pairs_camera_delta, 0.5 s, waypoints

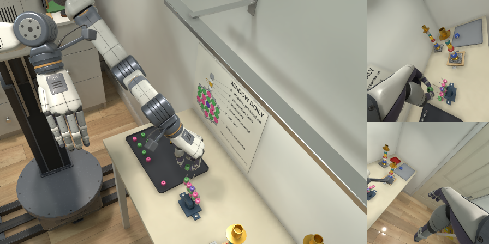R -249 7 786, -6 67 74, 47 67 -57, 96, tips 15 -12 123, 21 106 124, 4 106 125, -13 107 122, -28 104 102. L 14 135 1040, -6 67 74, -95 -26 16, 5, tips 15 -32 124, 16 -60 125, 7 -45 62, -10 -43 56, -22 -41 51. Camera 1095, 6 -67 -74

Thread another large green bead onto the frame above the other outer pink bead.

R: position x=+0 y=+1 z=+1 rotation rx=+0.1 ry=+0.0 rz=+0.0 | L: position x=+39 y=+69 z=+11 rotation rx=-0.1 ry=-0.3 rz=-1.1 grip=-5 thumb thumb_x=+2 thumb_y=-12 thumb_z=-4 index index_x=+2 index_y=+11 index_z=-4 middle middle_x=+0 middle_y=+0 middle_z=+0 ring ring_x=+0 ring_y=+0 ring_z=+0 little little_x=+1 little_y=+1 little_z=+0
